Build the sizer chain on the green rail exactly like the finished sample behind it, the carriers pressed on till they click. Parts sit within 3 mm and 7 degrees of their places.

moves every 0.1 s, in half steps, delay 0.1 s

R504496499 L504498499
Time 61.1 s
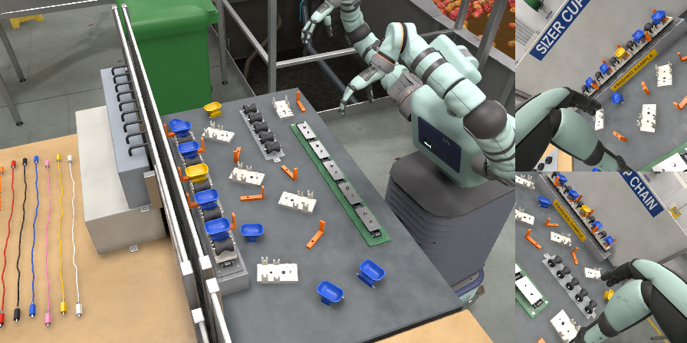C543 R550679610500600500411500454081t513490603i518589604m503590605e594696653 L565677507500600500589500545081t513510603i518411604m503410605e630657461

B499495503
B497483512
L501496504 B494468522
B492456531
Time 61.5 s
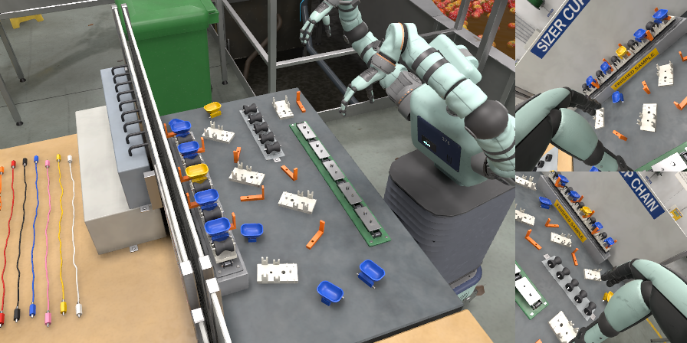C543 R546678611500600501413500451081t513490603i518589604m503590605e588696657 L566677508500600501587500549081t513510603i518411604m503410605e631656466

B490449536
B490448536
B491453532
B494463526
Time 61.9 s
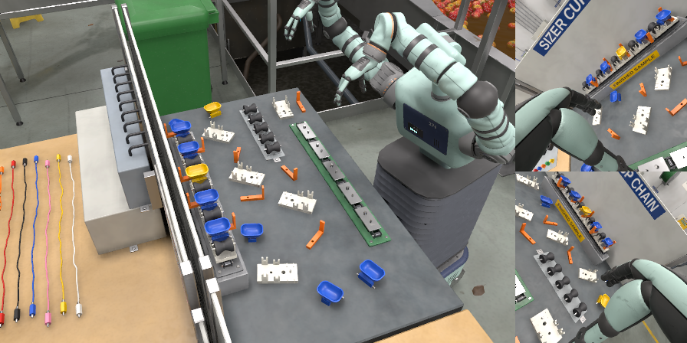C543 R530679622501600499419500442081t513490603i518589604m503590605e570696669 L561677522500600499581500558081t513510603i518411604m503410605e633656483

B496478516
hold
hold
hold
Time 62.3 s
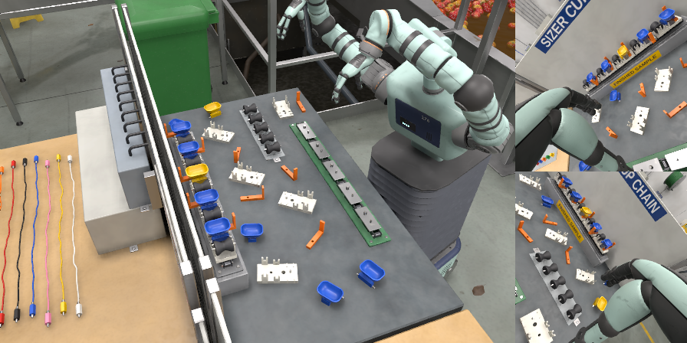C543 R530678621500600500420500440081t513490603i518589604m503590605e565695671 L563676521500600500580500560081t513510603i518411604m503410605e634657486

hold
hold
hold
hold
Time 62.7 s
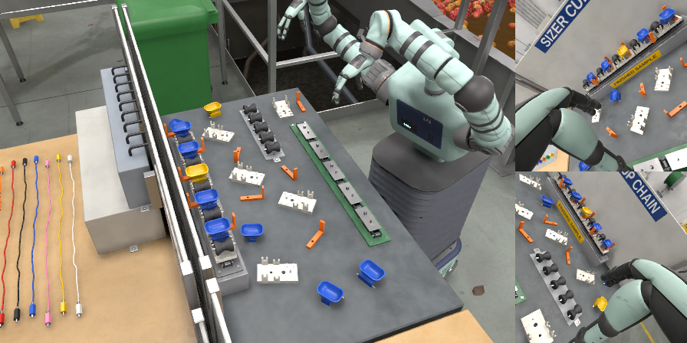C543 R529679622500600500420500440081t513490603i518589604m503590605e565696671 L561677522500600500580500560081t513510603i518411604m503410605e633656487

hold
hold
hold
hold
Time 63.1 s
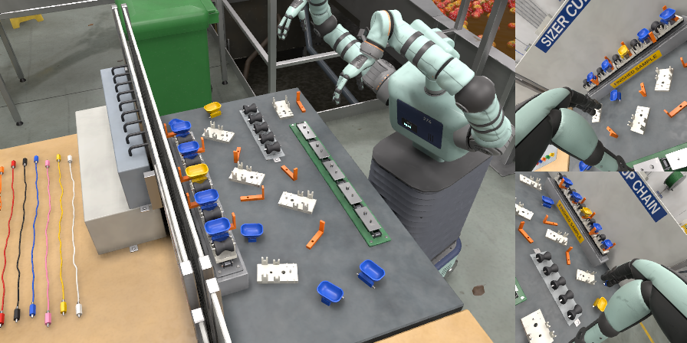C543 R529679621500600500420500440081t513490603i518589604m503590605e565696671 L562677522500600500580500560081t513510603i518411604m503410605e633657487

R501498498498502499500
R499498491495506496500
R496500482490508492500
R488502474486512491500
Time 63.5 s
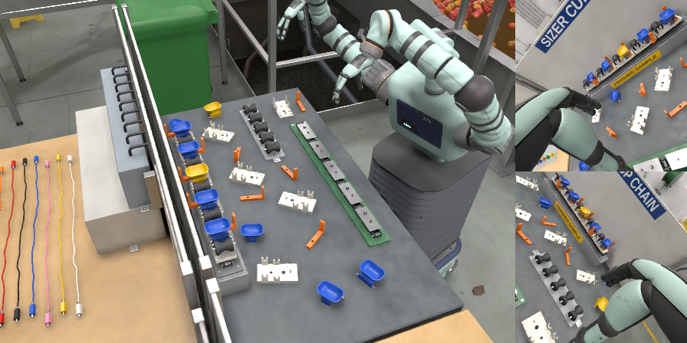C543 R528679619503600496418500443081t513490603i518589604m503590605e565696671 L562677522500600500580500560081t513510603i518411604m503410605e633657487

R480504467483518488500
R474506461478522486500
R467506454474526484500e485504488
R458506451469530485500e483504488
